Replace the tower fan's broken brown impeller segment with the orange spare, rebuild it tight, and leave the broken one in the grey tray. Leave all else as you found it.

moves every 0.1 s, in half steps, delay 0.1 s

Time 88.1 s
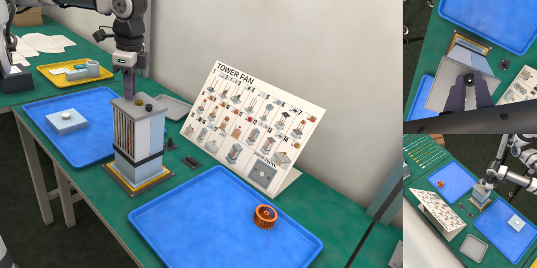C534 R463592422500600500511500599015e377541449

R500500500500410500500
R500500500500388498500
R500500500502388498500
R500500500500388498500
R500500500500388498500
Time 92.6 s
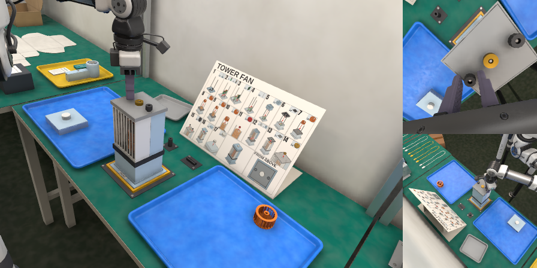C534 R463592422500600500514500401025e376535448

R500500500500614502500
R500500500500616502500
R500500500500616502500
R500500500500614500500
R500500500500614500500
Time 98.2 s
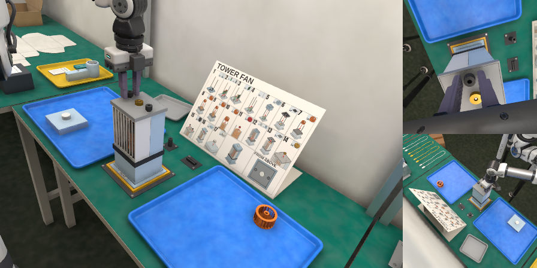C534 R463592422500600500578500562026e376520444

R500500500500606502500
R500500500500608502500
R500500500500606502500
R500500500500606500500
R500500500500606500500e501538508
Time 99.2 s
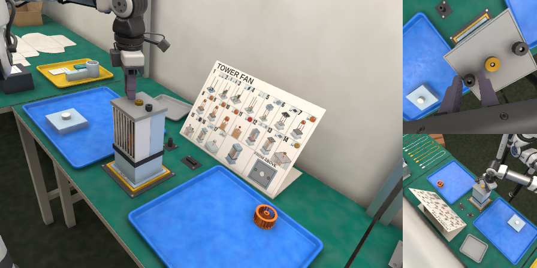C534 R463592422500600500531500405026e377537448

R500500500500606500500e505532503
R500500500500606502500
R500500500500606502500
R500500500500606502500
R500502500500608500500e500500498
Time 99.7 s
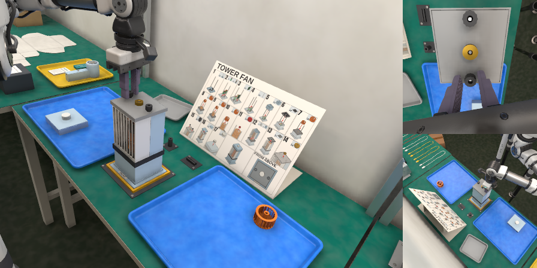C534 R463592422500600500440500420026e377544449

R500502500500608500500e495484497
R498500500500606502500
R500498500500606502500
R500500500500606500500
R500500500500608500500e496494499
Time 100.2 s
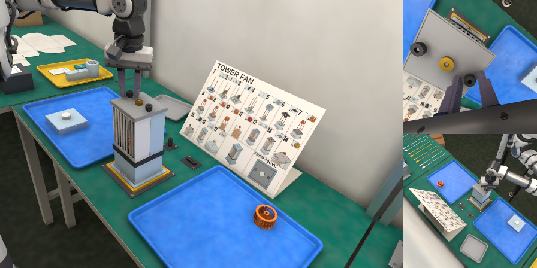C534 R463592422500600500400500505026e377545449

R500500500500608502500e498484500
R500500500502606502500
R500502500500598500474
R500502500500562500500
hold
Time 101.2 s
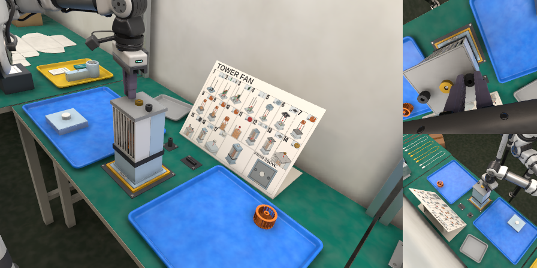C534 R463592422500600500442500582015e377546449

R500498500500410500500
R500498500500390498500
R500500500500386498500
R500500500500386498500
R500500500500386498500
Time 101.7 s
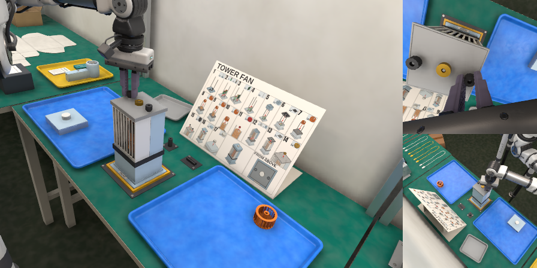C534 R463592422499600500401499511015e377541449

R500500500500386498500
R502500500502386498500
R502500500502386498500
R502500500502386498500
R500500500502386498500
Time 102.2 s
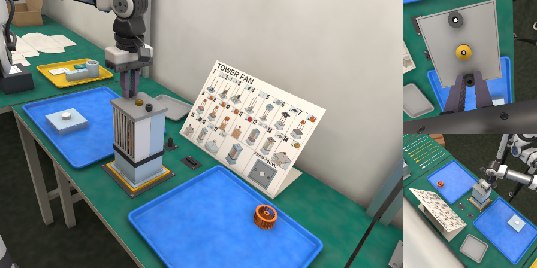C534 R463592422499600500440499420015e377533448

R500500500502386498500
R500500500502386498500
R502500500502386498500
R502500500502386498500
R502500500502386498500
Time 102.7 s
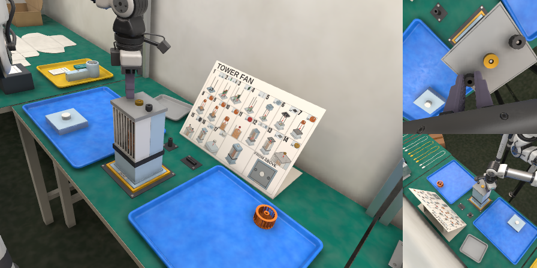C534 R462592422499600499538499407015e376525446

R500500500502386498500e497486490
R500500500502386498500e497498494
R500500500502386498500e499496496
R500500500502386498500e500502500
R500500500502386500500e500498500
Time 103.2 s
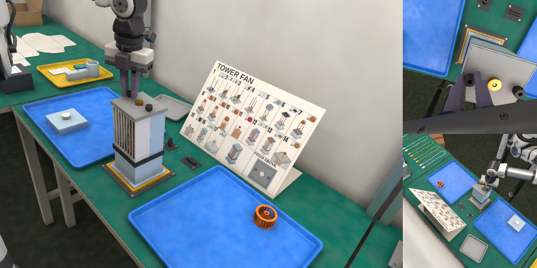C534 R463592422500600500599500485015e376520444

R500500500502386498500e500504500
R500500500502386498500e498504500
R500500500502394498510
R500500500500432500500
R500500500500474500500
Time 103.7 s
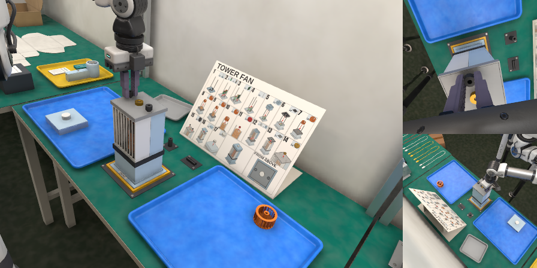C534 R463592422500600500568500573015e376520444

hold
hold
hold
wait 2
R500500500500546500500
R500500500500592500500e496538513
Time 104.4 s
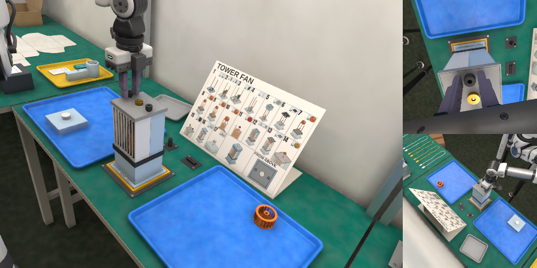C534 R463592422500600500564500576025e376518443

R500500500500614500500
R500500502500614500500
R500500500502614502500
R500500500502614502500
R500500500500616502500e501538510
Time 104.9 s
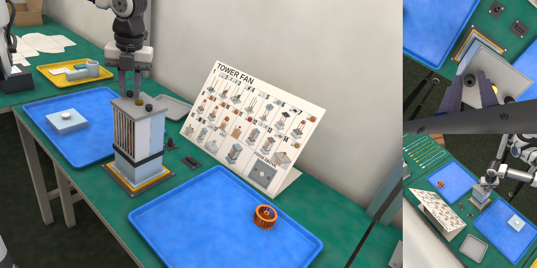C534 R463592422500600500600500493025e376527446

R500500500500616500500
R500500500500616500500
R500500500500614502500
R500500500500614502500
R500500500500614502500e505536507
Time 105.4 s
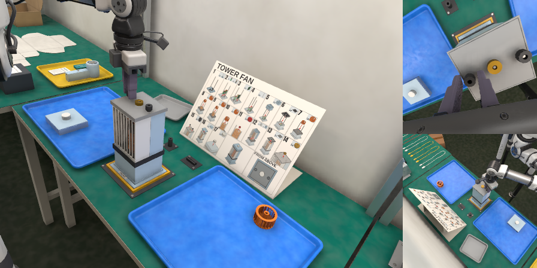C534 R463592422500600500544500410025e376536448

R500500500500616502500
R500500500500616502500
R500500500500616500500
R500500500500614500500
R500500500500614502500e500504502
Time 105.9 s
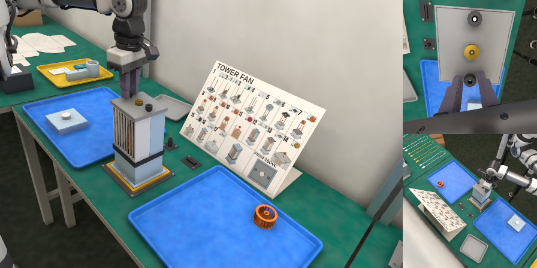C534 R463592422500600500445500417025e377544449

R500500500500616502500e500484498
R500500500500616502500
R500500500500614502500
R500500502500614500500e498500500
R500502500500616500500e495482497
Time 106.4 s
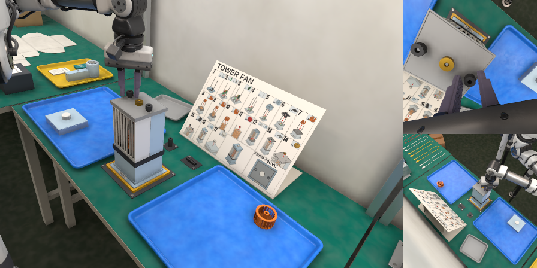C534 R463592422500600500400500505025e378545449

R500500498500616502500
R500500498500608502475
R500498502500566500500
hold
R500500500500500500500
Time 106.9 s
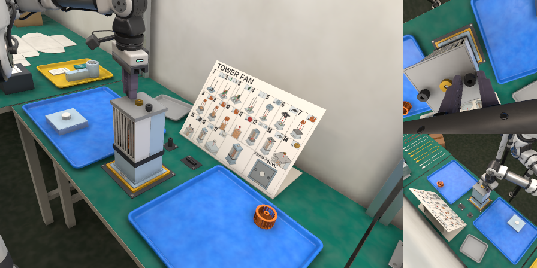C534 R463592422500600500443500582020e377546449

R500500500500494500500
R500500500500492500500
R500500500500484500500
R500500500500448500500
R500500500500410500500
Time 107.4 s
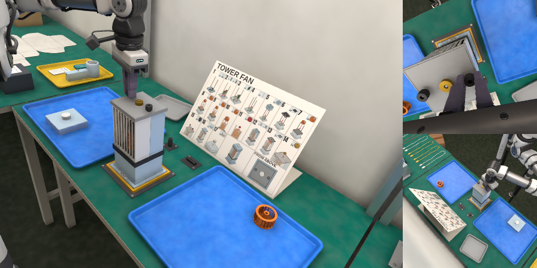C534 R463592422500600500438500579016e377545449

R500500500500392498500
R500500500500388498500
R500500500500386498500
R500500500500386498500
R500500500500386498500e497476494
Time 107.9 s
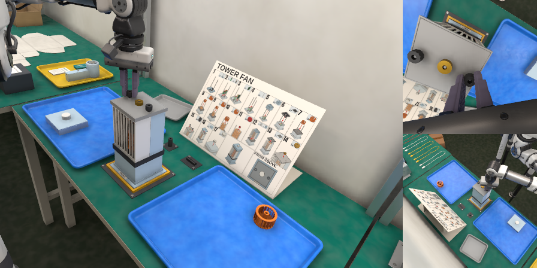C534 R463592422499600500400499499016e377538448

R500500500502386498500
R502500500502388498500
R502500500502388498500
R502500500502386498500
R502500500502386498500
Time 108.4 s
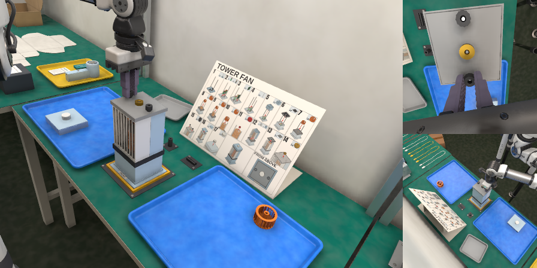C534 R462592422499600500449499414016e376530447

R502500500502386498500
R502500500502386498500
R500500500502386498500
R500500500504388497500e499476490
R500500500504388497500e498504500
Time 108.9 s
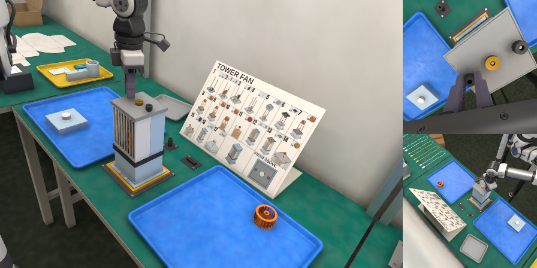C534 R463592422499600499548499412016e376521444

R500500500502386498500
R500500500500386500500e502500502
R500500500500386498500e500506500
R500500500502386498500
R500500500502386498500e500502500
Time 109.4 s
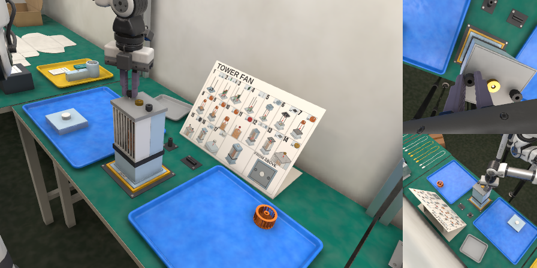C534 R463592422500600500600500495016e376521444

R500500500500386498500e498508502
R500500500500394498510
R500500500500432498500
hold
hold
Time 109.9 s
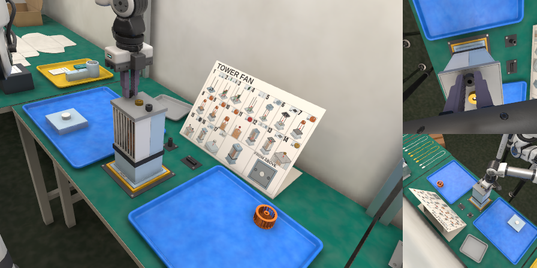C534 R463592422500600500566500575016e376518443

R500500500502500500500
hold
R500500500500500500500
hold
hold
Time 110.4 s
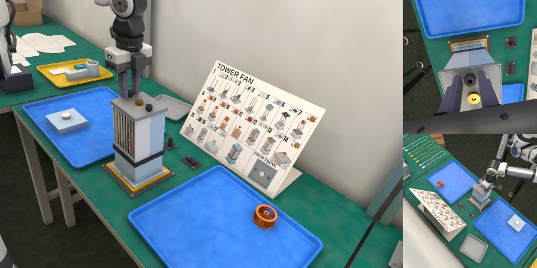C534 R463592422500600500564500577026e376517443

R500500500500546500500
R500500500500592500500e497536510
R500500500500614502500
R500500500500616502500
R500500500500616502500e500544514
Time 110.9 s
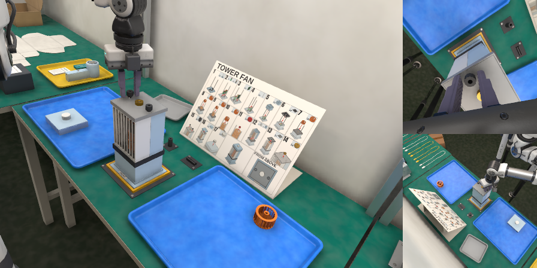C534 R462592422500600500594500534026e376523445

R500500500500614500500
R500500500500614500500
R500500500500616502500
R502500500500616502500
R502500500500614500500
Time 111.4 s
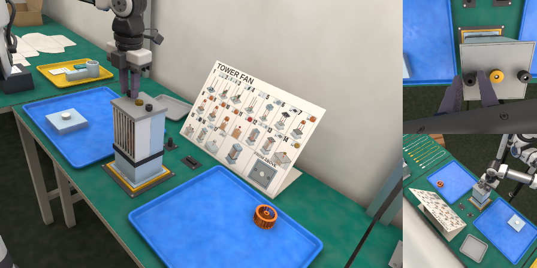C534 R462592422500600500577500436026e376533447

R500500500500614500500
R498500500500616500500e503532504
R500500500500616502500
R500500500500614502500
R500500502500614500500
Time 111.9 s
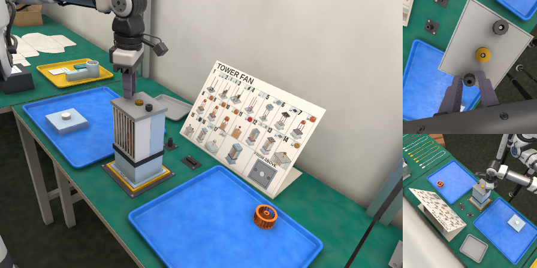C534 R463592422500600500483500401026e377540449

R500502500500616500500e503534504
R500502500500616502500e500506502
R500500500502616502500e500488500
R500498500502614502500
R500500498500614502500
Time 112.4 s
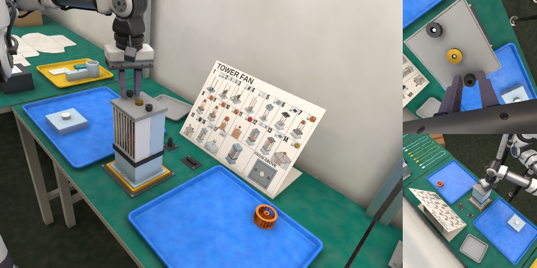C534 R463592422500600500406500465026e377544449

R500502500498616502500e498502500
R500500502500616502500e496486499
R500500500500614500500
R500500498500606500474
R500500500500568500500
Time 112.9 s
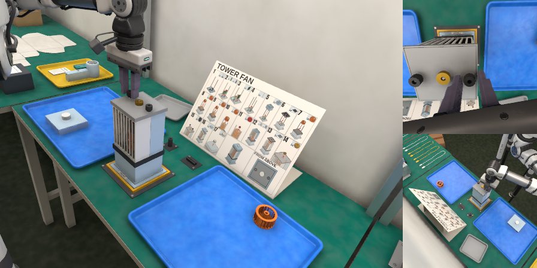C534 R463592422500600500422500563026e377544449

R500500502500524502500
R500500500500500500500
R500500500500494500500
R500500500500492500500
R500500500500484500500
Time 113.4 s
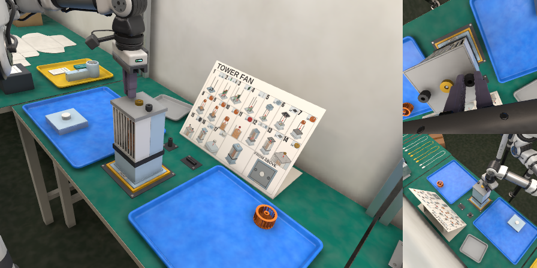C534 R463592422500600500442500582015e378546449

R500500500500448500500
R500500500500410498500
R500500500500392498500
R500500500500388498500
R500500500500386498500
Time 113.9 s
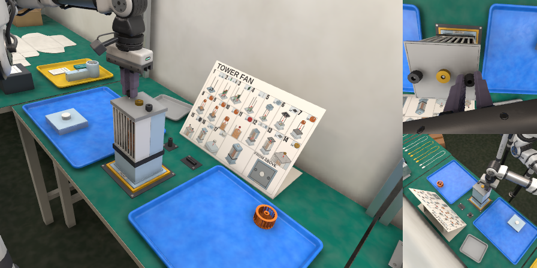C534 R463592422500600500408500539015e377542449

R500500500500386498500
R500500500500386498500
R500500500502386498500
R500500500502386498500
R500500500502388498500
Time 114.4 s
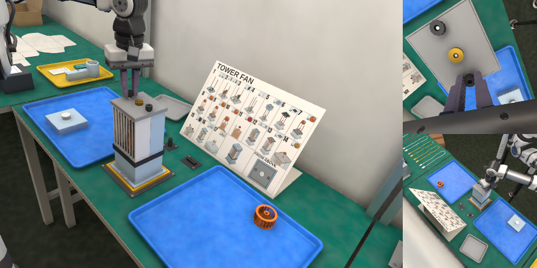C534 R463592422499600500419499441015e376534448

R500500500502388498500
R500500500502386498500
R500500500502386498500
R500500500502386498500
R500500500502386498500
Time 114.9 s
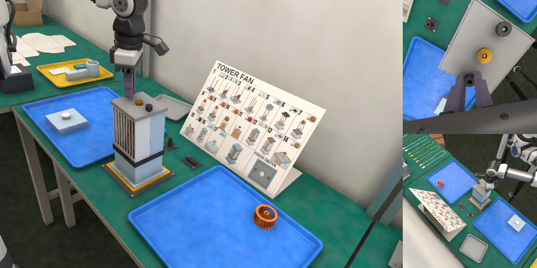C534 R463592422499600499509499400015e376525446

R500500500502386498500e501482492
R500500500502388498500e499496496
R500500500502388498500e501488494
R500500500502386500500e500504502
R500500500502386498500e500502500
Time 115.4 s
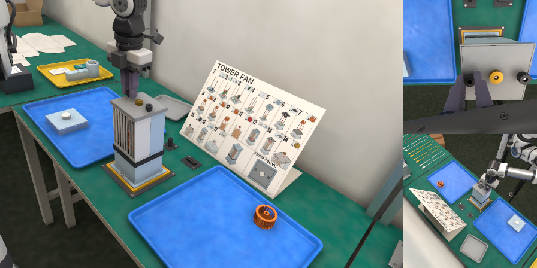C534 R463591422500600500590500456015e376520444

R500500500500386498500e499492496
R500500500500386498500e500504500
R500500500502386498500e500502500
R500500500500394500500
R500498500500432500500
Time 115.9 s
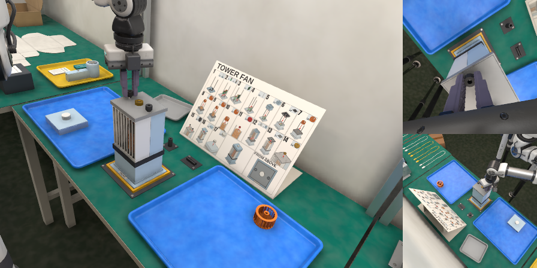C534 R463591422500600500584500554015e376520444

R502496500500474500500
R500496500
hold
hold
hold
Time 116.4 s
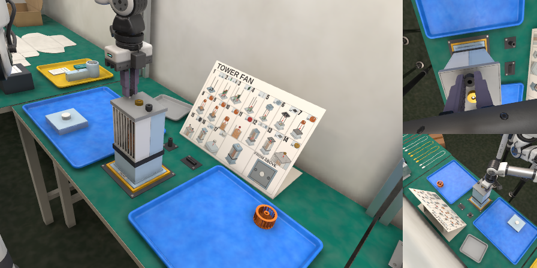C534 R463591422500600500564500577015e376517443

R500480500
R499462504
R486458528500508500500
R470468557500520500500
R459482581500542500500
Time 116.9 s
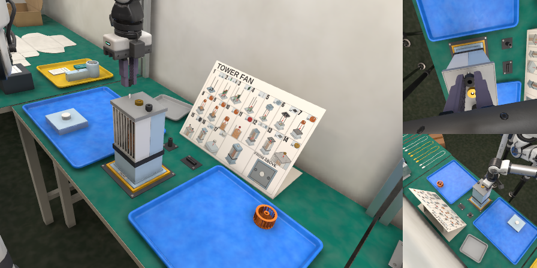C534 R461584425500600500567500574015e373515441

R452494592500566502500e446554489
R451504594500586502500
R451512594500596502500
R452524592502600502500
R454536589502602502500
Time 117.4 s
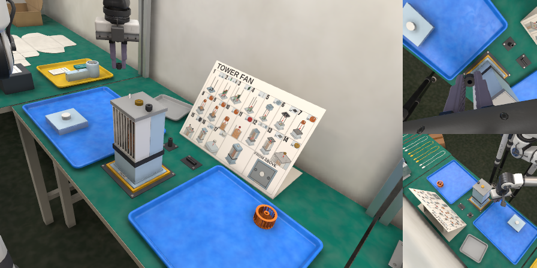C534 R448584449500600499599500515015e360528437

R457550583502604502500
R462562576500602502500
R467576563500602502500
R473586554500602500500
R478594544502602500500
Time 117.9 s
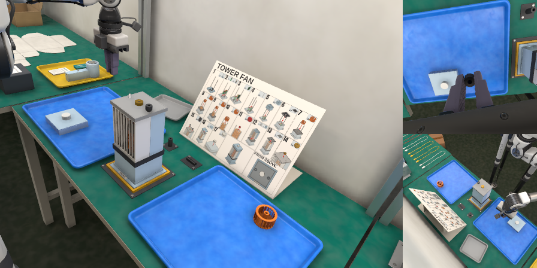C534 R438600468500600499571500430015e354543436

R483600535502602500500
R488602526500604502500
R491604520500602502500
R494604513500592500500e506550499
R497604507500580500500
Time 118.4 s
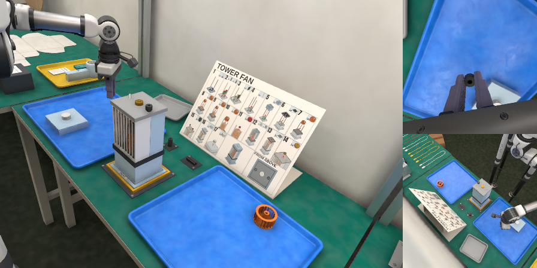C534 R434627476499600500488500401015e354555436

R498598502502556500500
R500588502502534500500
R500566502
R500544500500504500500
R500524500
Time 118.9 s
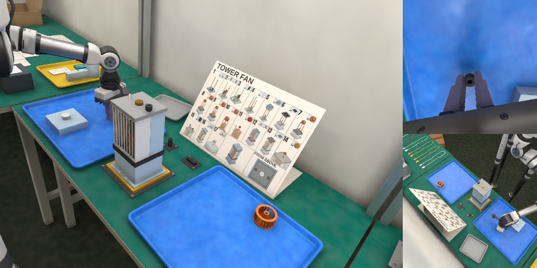C534 R434649477500600500454500411015e357566436

R500510500500500500513
R500502500
hold
hold
R500498500
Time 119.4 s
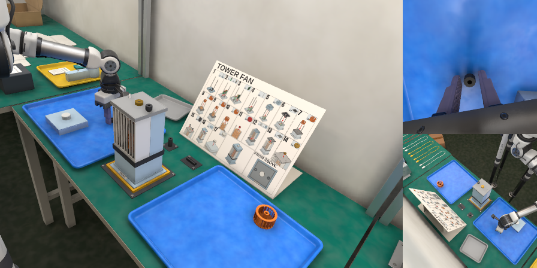C534 R434651477500600500454500411028e357567436

hold
hold
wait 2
R500470500500502500497
R500438498500506500500
R502410498500520500500e488458500
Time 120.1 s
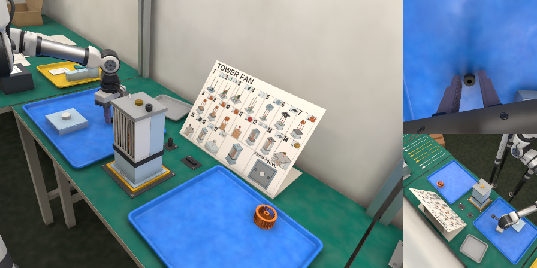C534 R434649477500600500453500412028e357566436

R503398493500540500500
R505390491498562500500
R508388487498580502500
R513390480500590502500
R516394473500594502500e502446500
